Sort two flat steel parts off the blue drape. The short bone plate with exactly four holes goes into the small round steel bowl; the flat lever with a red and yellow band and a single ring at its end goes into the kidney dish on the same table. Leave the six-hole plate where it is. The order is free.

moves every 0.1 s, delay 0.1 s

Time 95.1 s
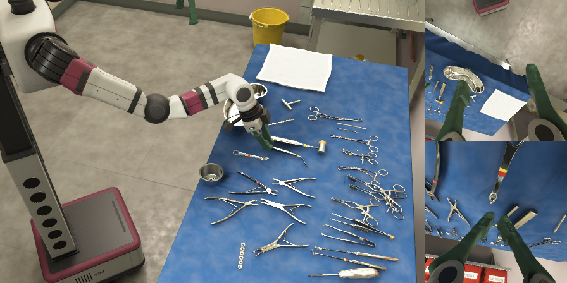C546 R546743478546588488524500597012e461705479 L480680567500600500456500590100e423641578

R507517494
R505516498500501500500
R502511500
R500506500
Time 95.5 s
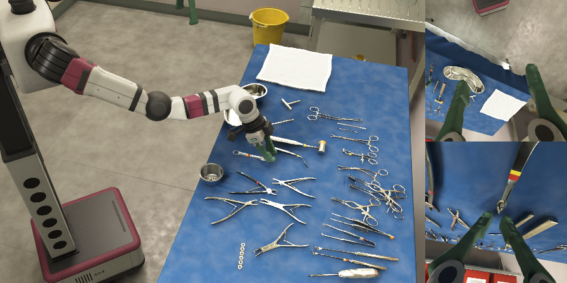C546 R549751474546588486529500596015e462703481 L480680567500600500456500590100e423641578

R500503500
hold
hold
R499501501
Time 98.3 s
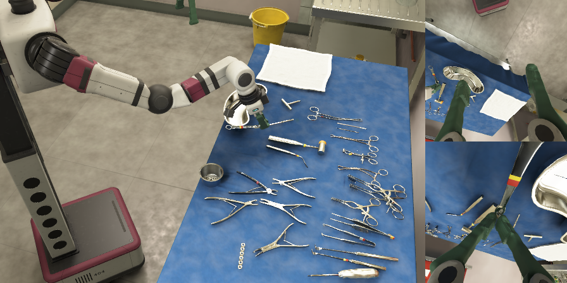C546 R543739501539592506482502598001e462702487 L480680568500600500456500590100e423640578

R489501548502474501500
R489500549503474499500
R489500549503474498500
R489500548503475498500
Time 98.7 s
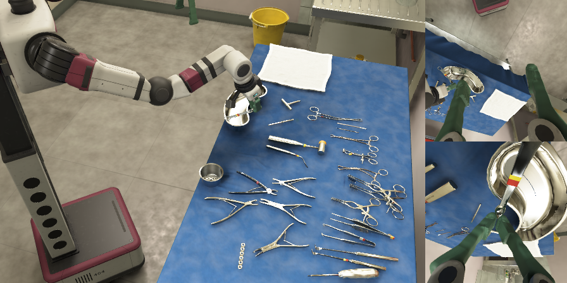C546 R538739523533592523444499583001e462701495 L480680568500600500456500590100e423640578

R489500546504476497500
R491500543504478496500
R493500532503483496500
R495499520502489497500
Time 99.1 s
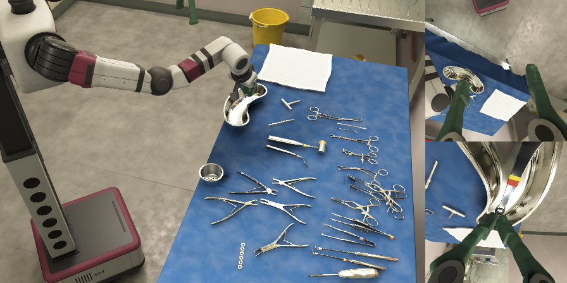C546 R533739544525589538418499557001e461698504 L480680568500600500456500590100e423640578

R498499509
R499500502501499500500
hold
R500500499
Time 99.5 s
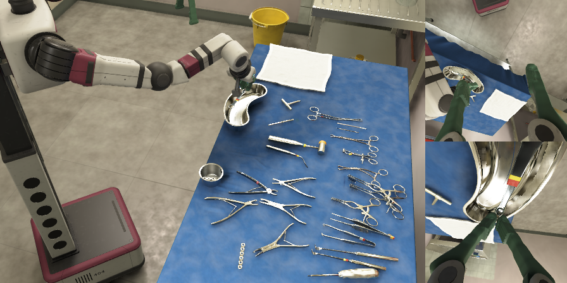C546 R532739549523587543413500548001e461697506 L480680568500600500456500590100e423640578

R500500499
R500504498500499500500
R499510497500498500500
R499517497500497500500
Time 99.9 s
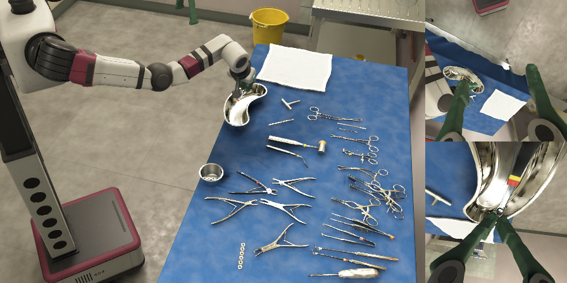C546 R532740549523587543412500548001e461697506 L480680568500600500456500590100e423640578

R499521497500497500500
R500520498
R500517499
R499511500
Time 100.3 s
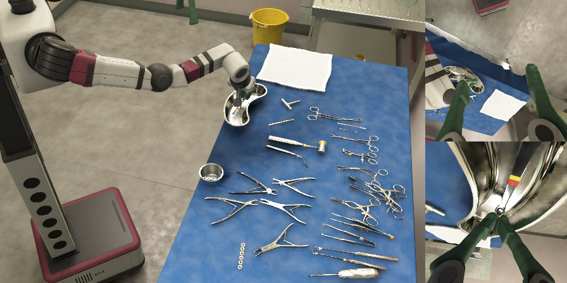C546 R532748547521587544411500545001e461697506 L480680568500600500456500590100e423640578

R499506500499500500510
R500503500499500500507
hold
hold
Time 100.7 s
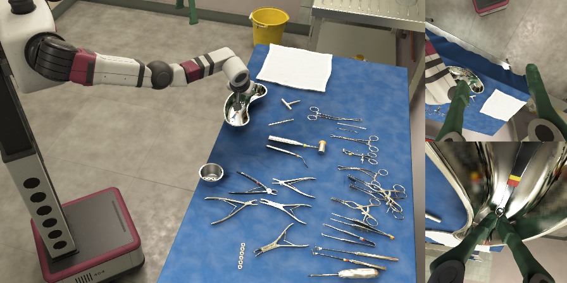C546 R532752547522588543411500545001e461696507 L480680568500600500456500590100e423640578

hold
R500501500
hold
L500500500
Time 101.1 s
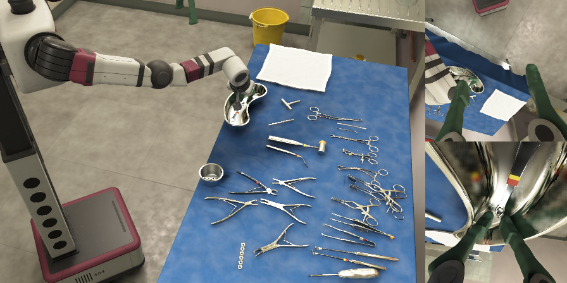C546 R532752547522588543411500545013e461695507 L480680568500600500456500590100e423640578

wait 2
R500496500
R500489500
R500479500
R498472499500500500518
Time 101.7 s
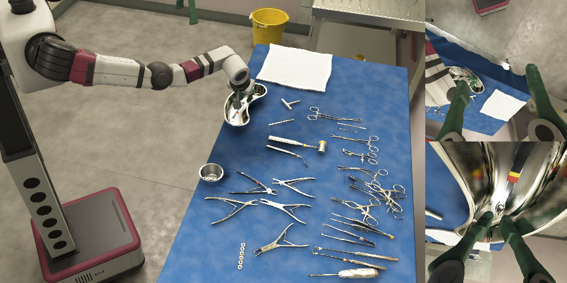C546 R532749548522588543411500545013e461697506 L480680568500600500456500590100e423640578

R496470498
R493470497501500500540
R489473495500500500540
R487476494500500500540
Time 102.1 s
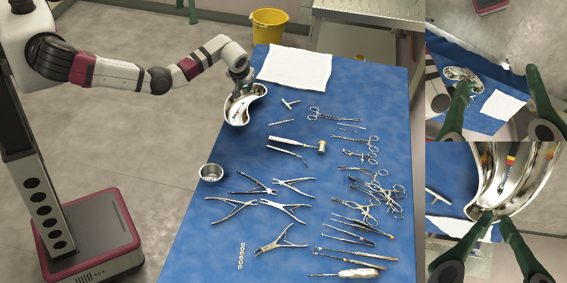C546 R530736547522587543411500545014e460699503 L480680568500600500456500590100e423641578

R486478493500499501540
R487480494500499501540
R491485496500500501540
R494490498500500500540
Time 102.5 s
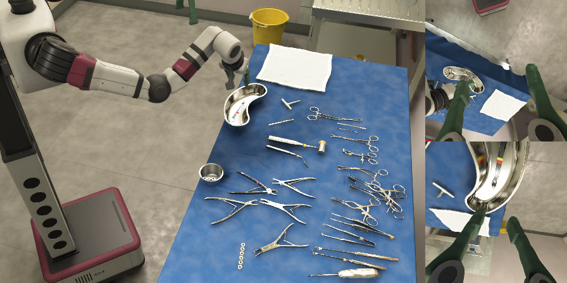C546 R524726544522587543411500545045e459703499 L480680567500600500456500590100e423641578

R497495499500500500540
R499499500500500501537
hold
hold
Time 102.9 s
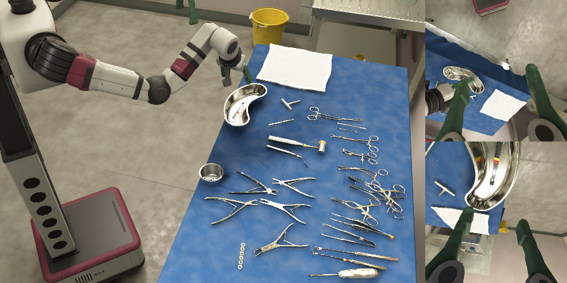C546 R523724543522588543411500545081e460703498 L480680568500600500456500590100e423641578

R500500500
hold
hold
hold
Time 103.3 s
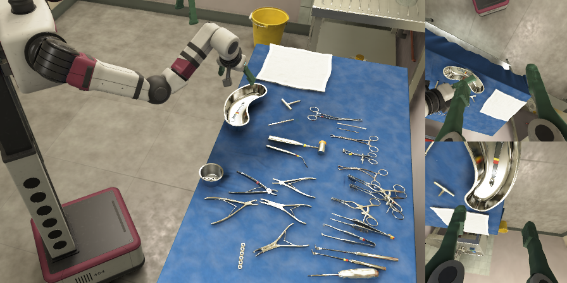C546 R523724543521588543411500545100e460703498 L480680568500600500456500590100e423641578

hold
hold
hold
hold
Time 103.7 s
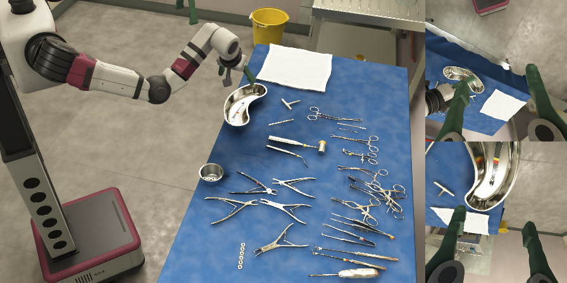C546 R523724543521588543411500545100e460703498 L480680568500600500456500590100e423641578

hold
hold
hold
hold
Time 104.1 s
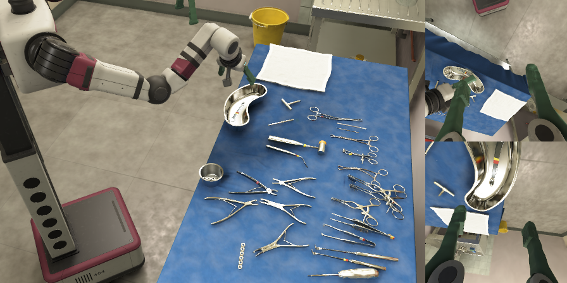C546 R523724543521588543411500545100e460703498 L480680568500600500456500590100e423641578

done
